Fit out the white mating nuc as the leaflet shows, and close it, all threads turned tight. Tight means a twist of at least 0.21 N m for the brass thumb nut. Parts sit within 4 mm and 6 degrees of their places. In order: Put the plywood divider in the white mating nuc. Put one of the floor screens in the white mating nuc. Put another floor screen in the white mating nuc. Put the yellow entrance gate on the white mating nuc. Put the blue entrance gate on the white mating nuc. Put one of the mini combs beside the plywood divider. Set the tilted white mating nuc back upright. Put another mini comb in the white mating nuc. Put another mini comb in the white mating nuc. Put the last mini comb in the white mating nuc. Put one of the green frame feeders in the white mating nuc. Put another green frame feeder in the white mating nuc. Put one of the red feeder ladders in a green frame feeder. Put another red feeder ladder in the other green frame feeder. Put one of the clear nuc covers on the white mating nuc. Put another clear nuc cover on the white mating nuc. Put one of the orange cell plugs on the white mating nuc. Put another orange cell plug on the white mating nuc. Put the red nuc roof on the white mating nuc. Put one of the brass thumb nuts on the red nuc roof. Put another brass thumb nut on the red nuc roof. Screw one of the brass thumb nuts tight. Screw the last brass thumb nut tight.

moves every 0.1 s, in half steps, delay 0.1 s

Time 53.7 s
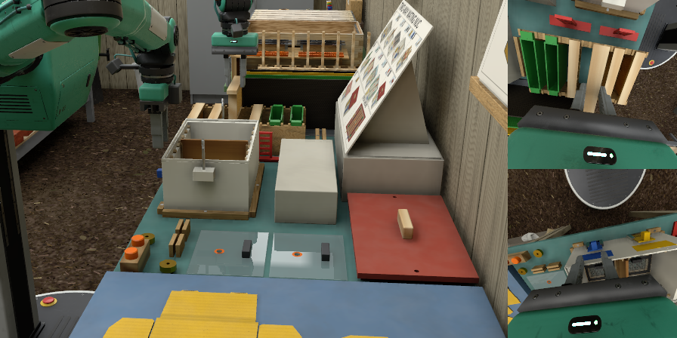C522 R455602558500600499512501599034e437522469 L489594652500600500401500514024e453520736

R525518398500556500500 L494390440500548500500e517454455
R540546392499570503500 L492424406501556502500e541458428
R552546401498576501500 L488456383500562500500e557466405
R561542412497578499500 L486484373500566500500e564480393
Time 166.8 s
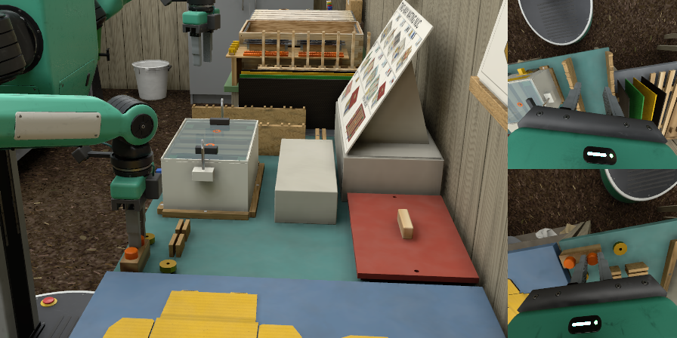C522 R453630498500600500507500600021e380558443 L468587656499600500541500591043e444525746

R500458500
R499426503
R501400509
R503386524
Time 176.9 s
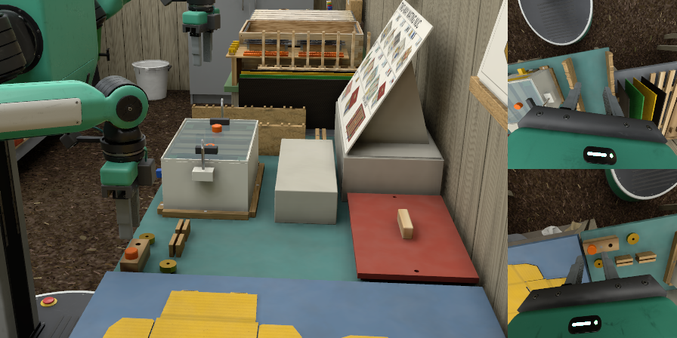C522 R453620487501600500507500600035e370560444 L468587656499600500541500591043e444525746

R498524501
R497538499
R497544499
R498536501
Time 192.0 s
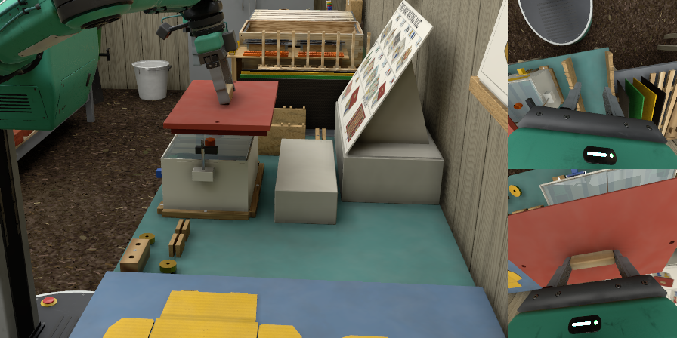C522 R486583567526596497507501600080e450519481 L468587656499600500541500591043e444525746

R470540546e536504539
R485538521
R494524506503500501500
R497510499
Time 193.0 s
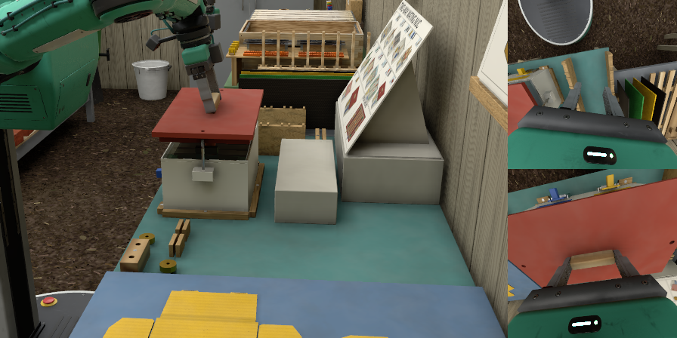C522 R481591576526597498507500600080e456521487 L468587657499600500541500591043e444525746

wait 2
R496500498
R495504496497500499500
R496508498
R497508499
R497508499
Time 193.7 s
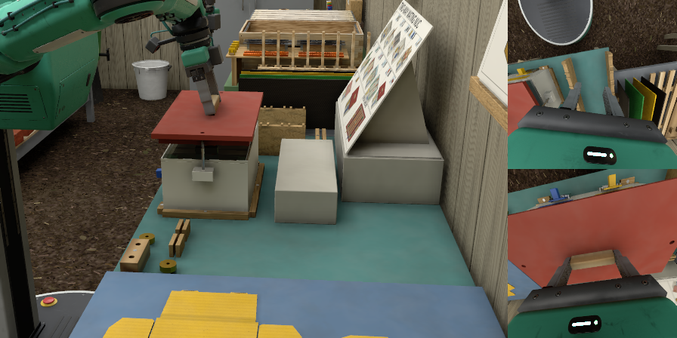C522 R481593576526597497507501600080e456522487 L468587657499600500541500591043e444525746

R497506499
R497506499
R497508499
R496508498
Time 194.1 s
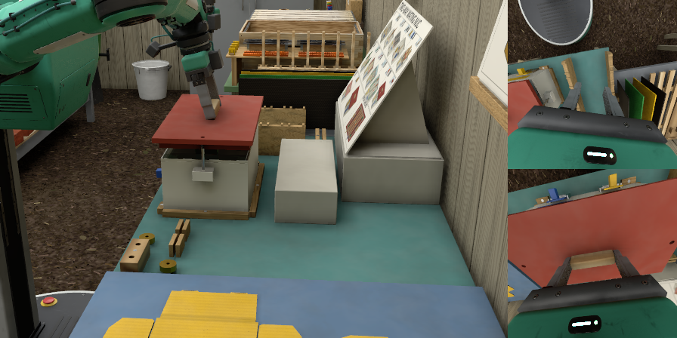C522 R481595576526597497507501600080e457523488 L468587657499600500541500591043e444525746

R497506499
R497506499
R497506499
R497508499
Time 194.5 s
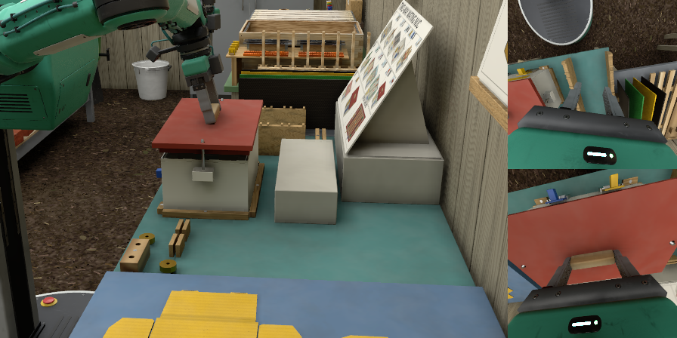C522 R481598576526597497507501600080e458525488 L468587657499600500541500591043e444525746

R497508499
R497506499
R497506499
hold
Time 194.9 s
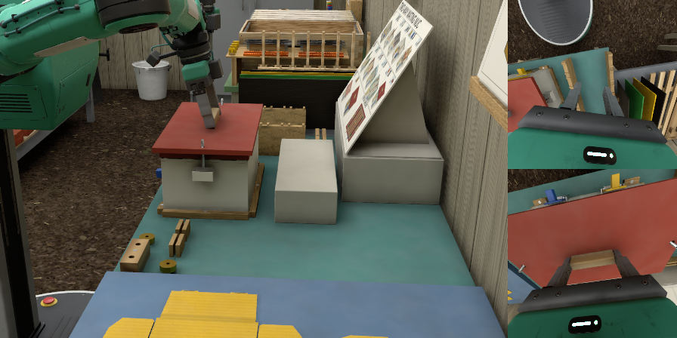C522 R481600576526597497507501600080e458526488 L469587657499600500541500591043e444525746

hold
R497496499
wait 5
R499498498500500500518
hold
hold
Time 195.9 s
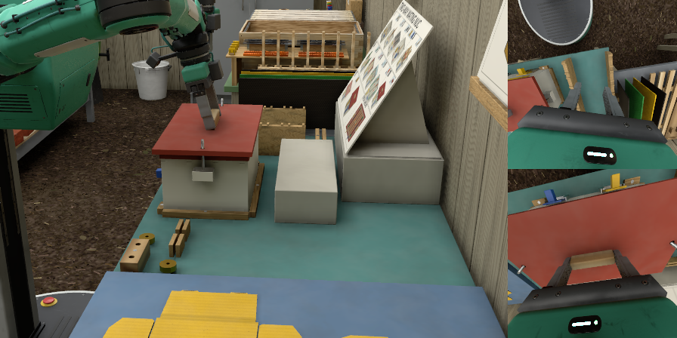C522 R481600576526597497507501600094e458526488 L468587657499600500541500591043e444525746

R497500499
R497494499
R497476499
R499450498500498500500
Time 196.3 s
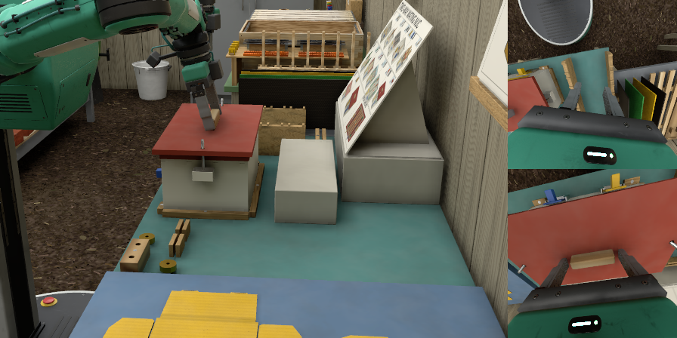C522 R481598576526597497507501600098e458525488 L469588657499600500541500591043e444525746

R498418497499494503500
R489416478498488504500
R472456438497480507500
R457504402496474509460e427526411
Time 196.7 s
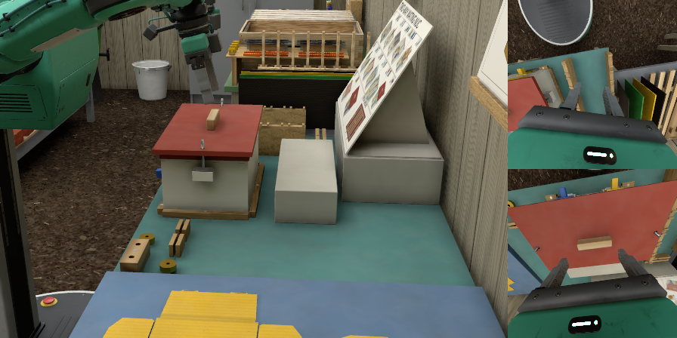C522 R479585570523597498498503600098e450521480 L468588657499600500541500591043e444525746

R452528386495472510460
R450534387495468510460
R451538392496466512478
R450538390494466513500e393560420
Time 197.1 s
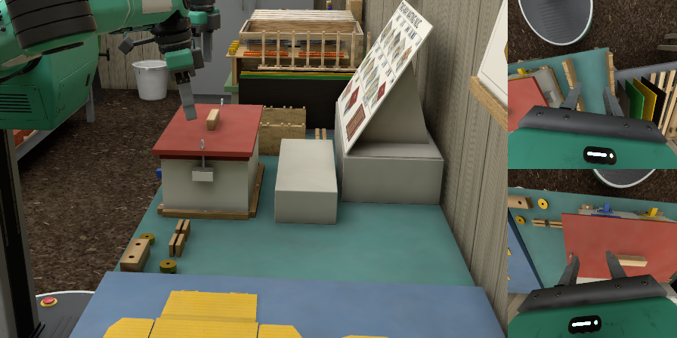C522 R469592547516599499475505597044e430532460 L468587656499600500541500591043e444525746

R450536390494466513500e386556431
R451536389496464512500e378560441
R451536389497466511500e368564449
R456546400499468510500e385558469
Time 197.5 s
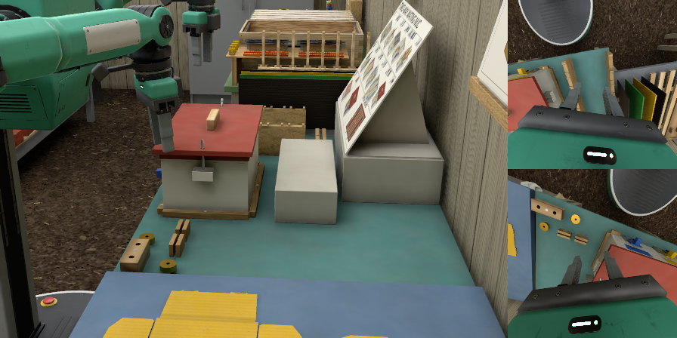C522 R459600523507600500451504587044e403545446 L468587656499600500541500591043e444525746

R467574431499470510500
R479596461498476508500
R491602485497482507500
R496586498499488505500
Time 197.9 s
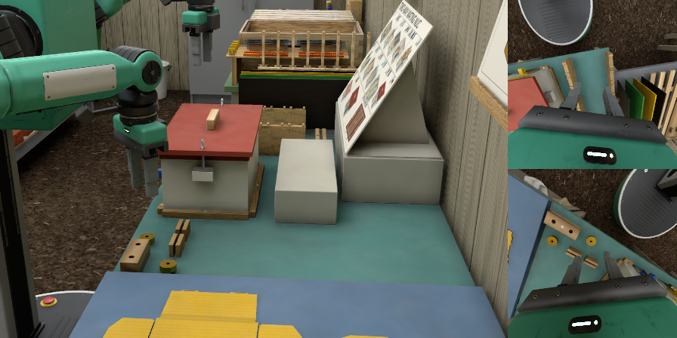C522 R454618513501600500436500577044e393553444 L468587656499600500541500591043e444525746

R498554501
R497526502
hold
hold
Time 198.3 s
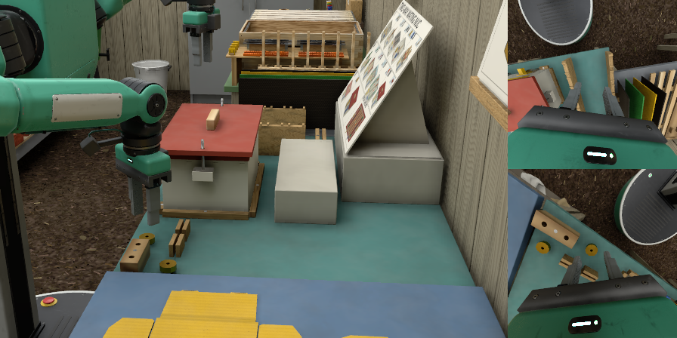C522 R454627513499600500434500575044e395555444 L468587656499600500541500591043e444525746

hold
hold
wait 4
R500512500
R501528497
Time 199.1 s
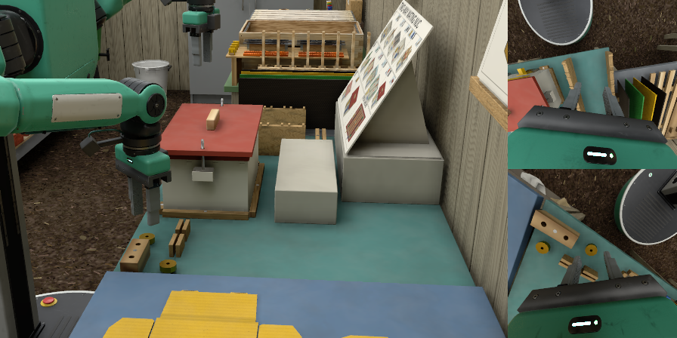C522 R454627513500600500434500575044e395555444 L468587656499600500541500591043e444525746

R499546498
R499552498e515502502
R497540499
R498522501
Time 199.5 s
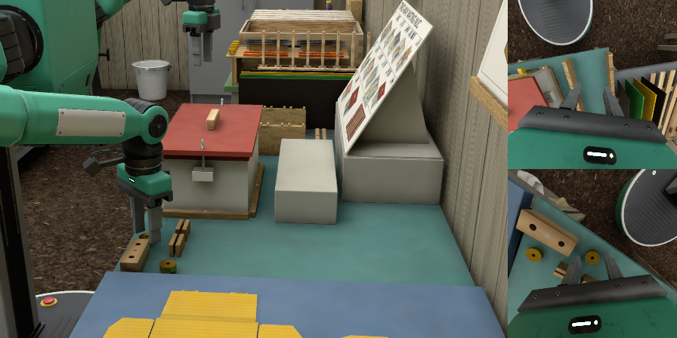C522 R455637513499600500434499575044e398555445 L469587656499600500541500591043e444525746

R498508501
hold
hold
R498498501500498500460
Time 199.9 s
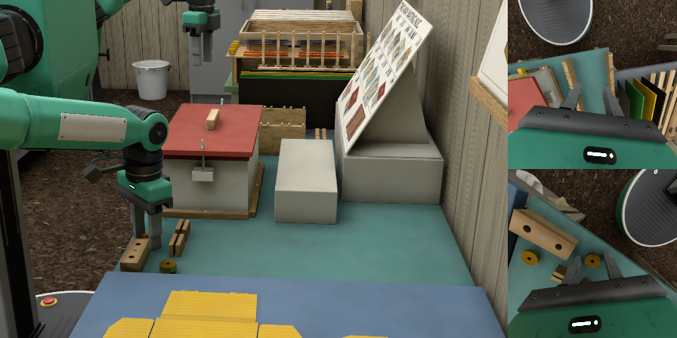C522 R455638513499600500434500575044e398556445 L468587656499600500541500591043e444525746

R498498501500498500460
R498498501499500498468
hold
hold
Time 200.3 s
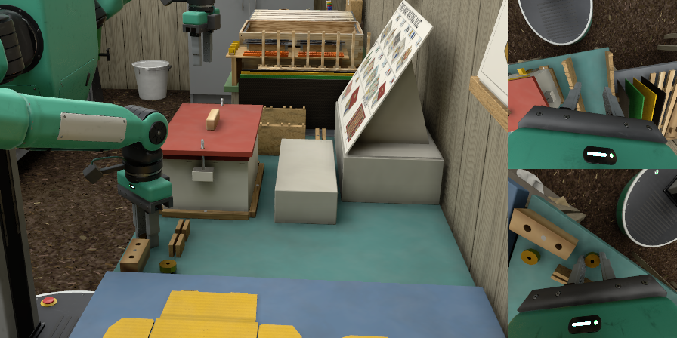C522 R455638513500600500434500575027e398556445 L468587656499600500541500591043e444525746

hold
R498482501
R498460501500502500500
R502426508500508500500
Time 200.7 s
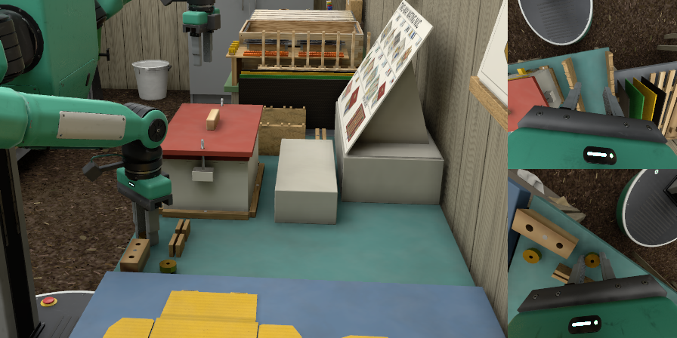C522 R455635513500600500434500575027e397555444 L469587656499600500541500591043e444525746

R505400516500512500500
R509386530500516500500
R514388546500520500500e547462511
R518394564501522502500e574446521
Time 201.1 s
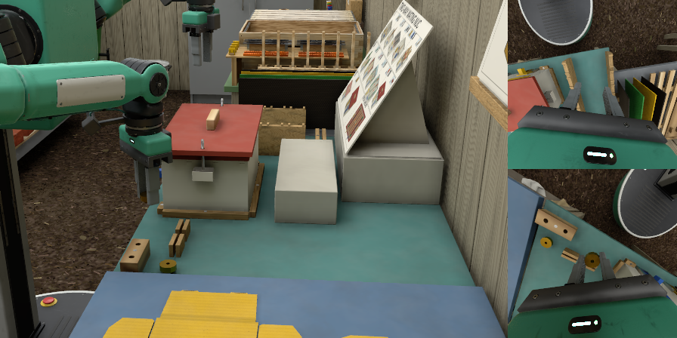C522 R456613518501600500443500582027e400550445 L468587656499600500541500591043e444525746

R522404578501524502500e591438531
R526420592500524500500e606434543
R529434602500526500500e614434557
R530448608500526500500e614434569
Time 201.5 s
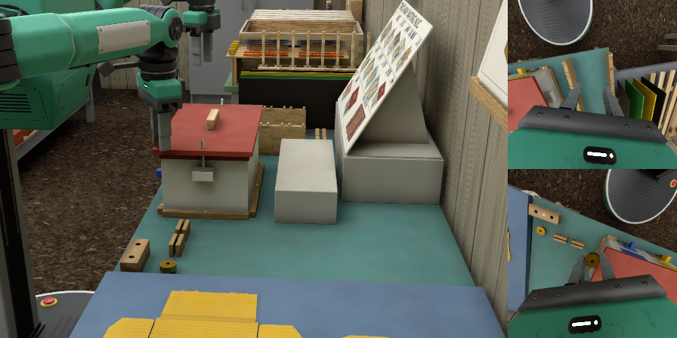C522 R462595537500600500459500591027e421536454 L468587656499600500541500591043e444525746

R531458612500528500500
R530468615500528500500
R531478617502526499500e599452597
R532486619502526499500
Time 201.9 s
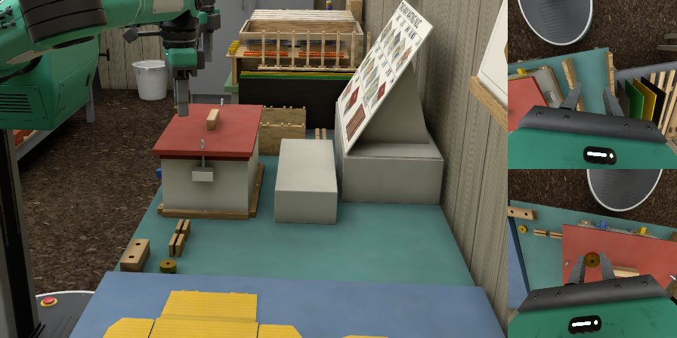C522 R468588561500600499478501597027e444524473 L469587656499600500541500591043e444525746

R532490619502526499500
R534492617502524499500e576476610
R534494617502522499500e566478612
R534496617501520497500e558482619
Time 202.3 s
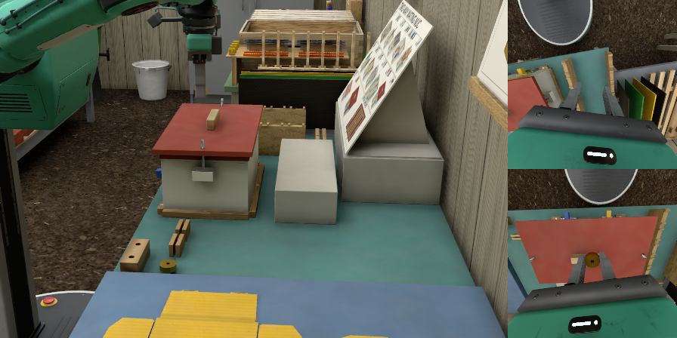C522 R476586586499600499495501600027e460518497 L469587657499600500541500591043e444525746

R533496616501518497500e550490617
R532500607502514499500e540498604
R527506591502508499500e532506588
R518512557502504499500
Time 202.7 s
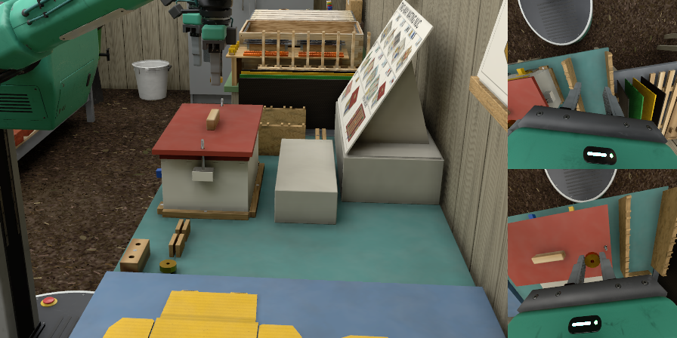C522 R482587610499600499506501600027e469516520 L468588657499600500541500591043e444525746

R510512524
R504508502
hold
hold
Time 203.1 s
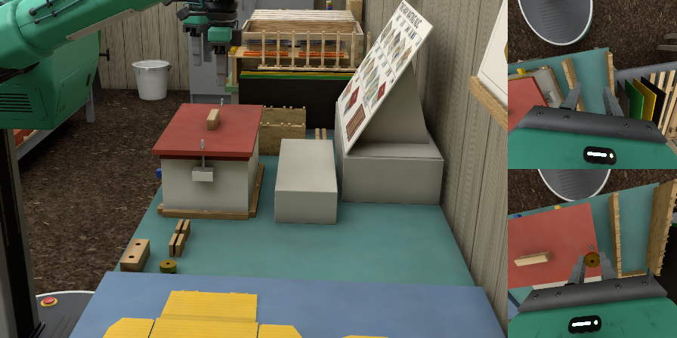C522 R483589613500600500506500600027e471518523 L468587656499600500541500591043e444525746

hold
hold
hold
R498498497
R497498495
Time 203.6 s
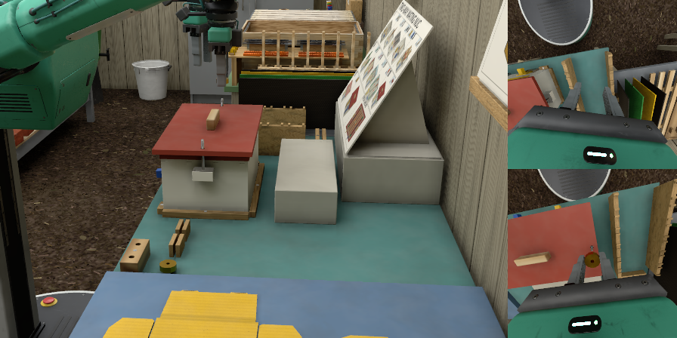C522 R483589613500600500506500600027e471518523 L468587657499600500541500591043e444525746

hold
hold
R499498498
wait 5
R497500499
R495504499499500498500
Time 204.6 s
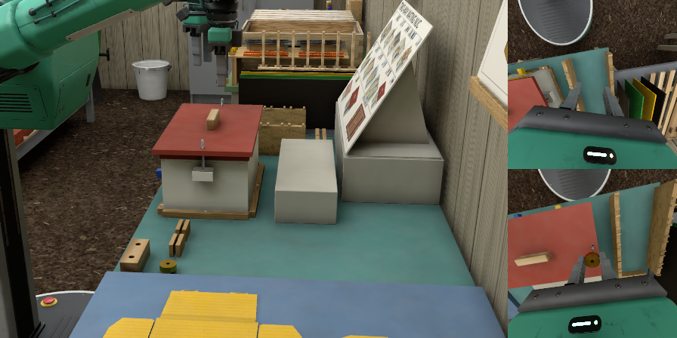C522 R483589613500600500506500600027e471518523 L468587657499600500541500591043e444525746

R495508499
R497510499
R499510498
R499510498
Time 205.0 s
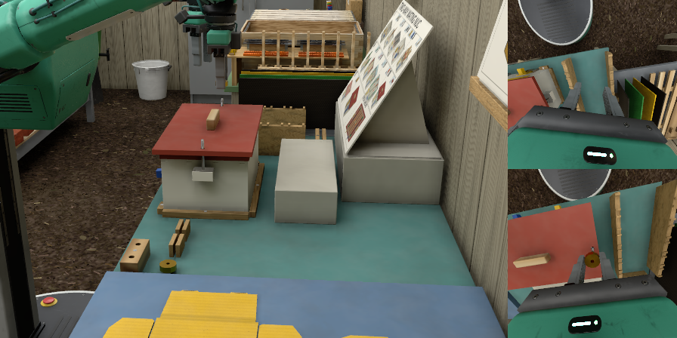C522 R483591613500600499506501600027e471519523 L468587657499600500541500591043e444525746

R496508498
R496508498
R498508497
R499510498
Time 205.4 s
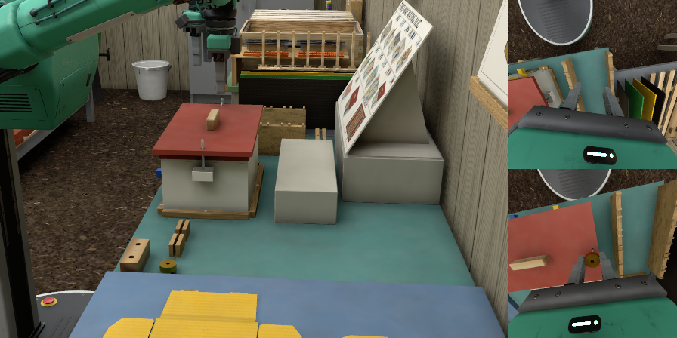C522 R483593613500600499506501600027e472520523 L468587657499600500541500591043e444525746

R499510498
R497510499
R496510498
R496510498
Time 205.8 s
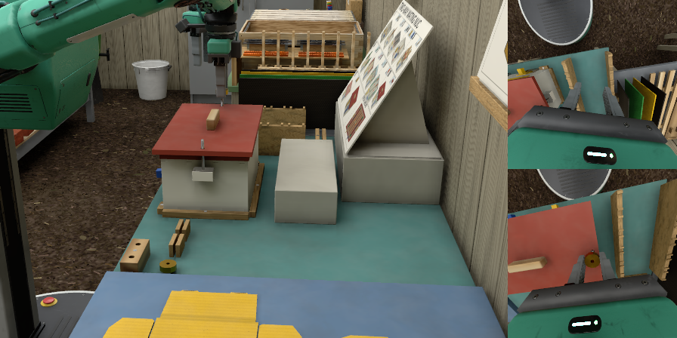C522 R483596613500600499506501600027e472521523 L469587657499600500541500591043e444525746

R498508497
R499508498
R498512497498500501500
R498510497
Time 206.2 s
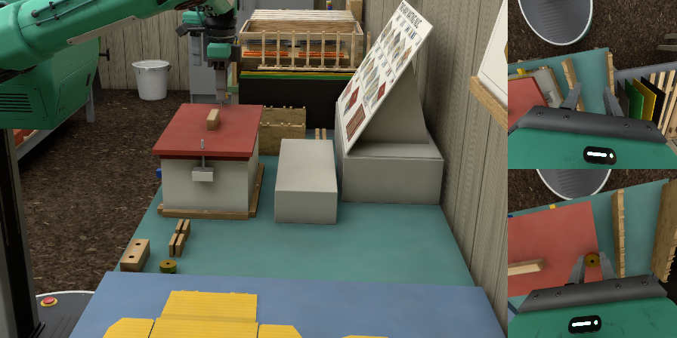C522 R483598613500600499506501600027e473522524 L468587657499600500541500591043e444525746

R498508497
R498508497
R498508497
hold
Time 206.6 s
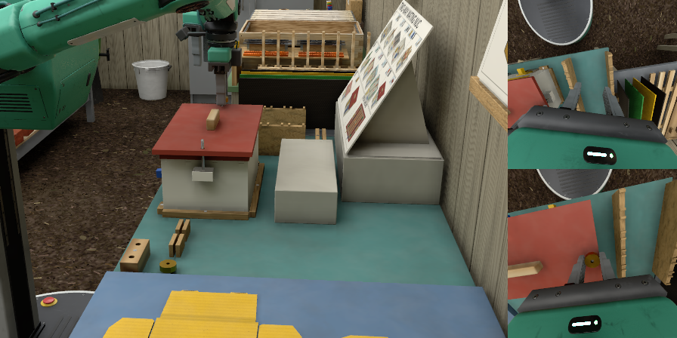C522 R483600613500600499506501600027e473523524 L468587657499600500541500591043e444525746

hold
R498498497
hold
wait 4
R498498497500500500510
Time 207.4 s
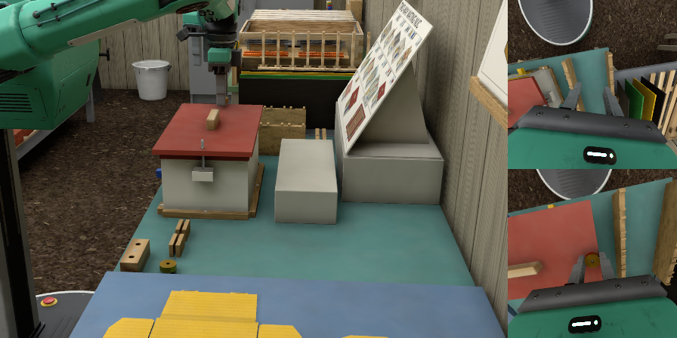C522 R483600613500600499506501600027e473523524 L468587657499600500541500591043e444525746

hold
hold
hold
R497490499
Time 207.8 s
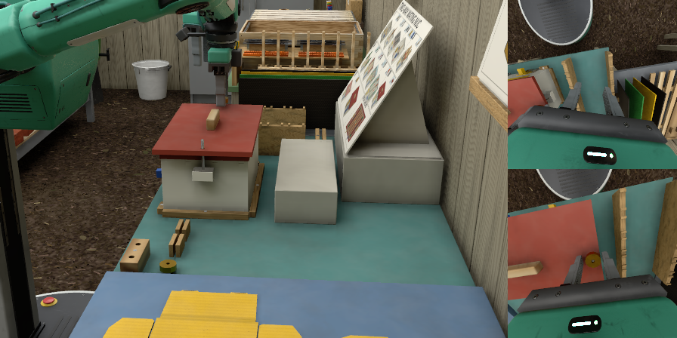C522 R483600613500600499506501600037e473523524 L468587657499600500541500591043e444525746

R497474499
R497450490499502498500
R495422477500506500500
R493418450500510500500
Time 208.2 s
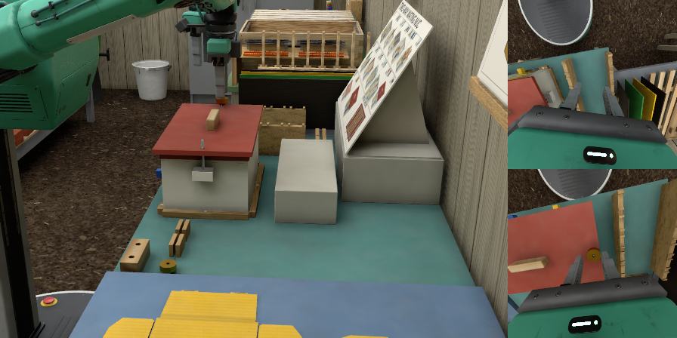C522 R483590611500600499508501600037e471519521 L469588657499600500541500591043e444525746

R489440416500512500500e462470418
R484472388500514500507e454486397
R482496378500518500500e450504387
R481512376500520500500e447516389
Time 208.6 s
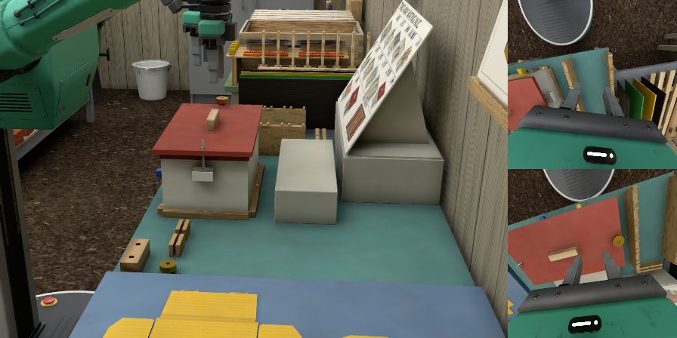C522 R480583590501600499519501598044e461515501 L468588657499600500541500591043e444525746

R482518378500520500500e442522393
R482520378498520501500e436526394
R482520378498522501500e429532398
R482518378500522500500e420534403
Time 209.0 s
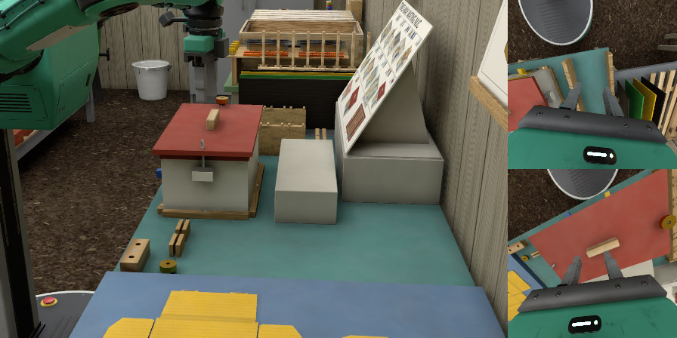C522 R477587564500600499534501594044e447520478 L468587657499600500541500591043e443525746

R482518378500522500500e412536409
R482518378498524501500e409542415
R483518379498524501500e404544423
R483518379500522500500e400548432
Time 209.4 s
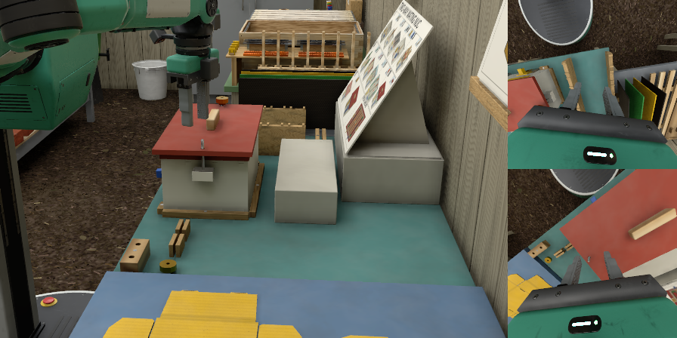C522 R474591538500600500549500587044e427529459 L468587656499600500541500591043e444525746

R483520379498522501500e400554439
R483520379498522501500e403554451
R483520379497522499500e400556458
R484524381499520498500e407556470
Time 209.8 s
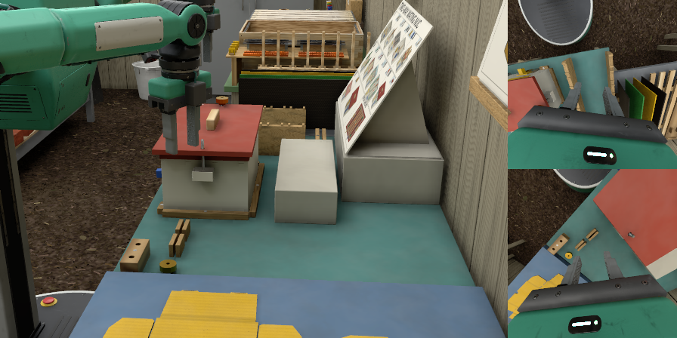C522 R470596513500600500562500578044e405541447 L468587656499600500541500591043e444525746

R483540387498518501500e413554476
R485560399498516501500e431546486
R490584422497516499500
R491598447497512499500
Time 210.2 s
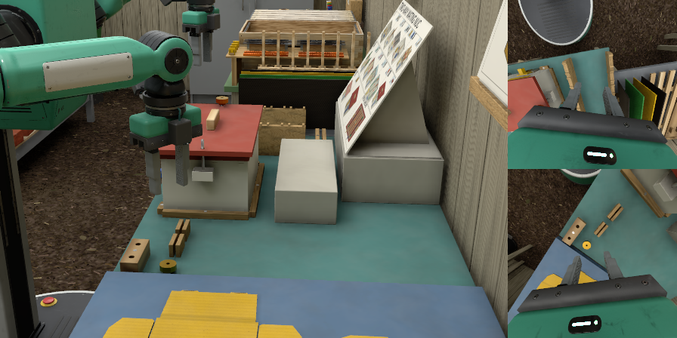C522 R468609491500600500572500570044e389552443 L468587656499600500541500591043e444525746

R494600471499508498500
R497580490499506498500
R497550499
R498522501
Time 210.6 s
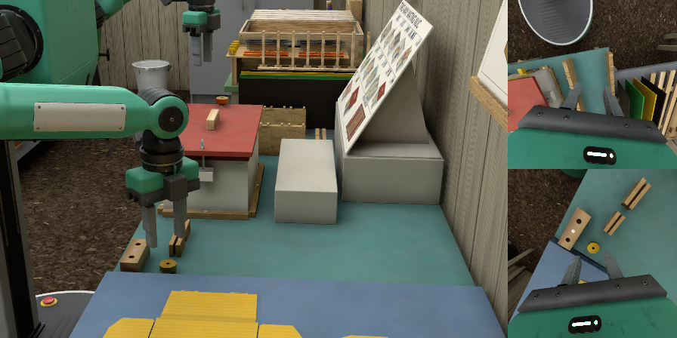C522 R467626487500600500575500566044e387555443 L469587656499600500541500591043e444525746

R498506501
hold
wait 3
R500496504
hold
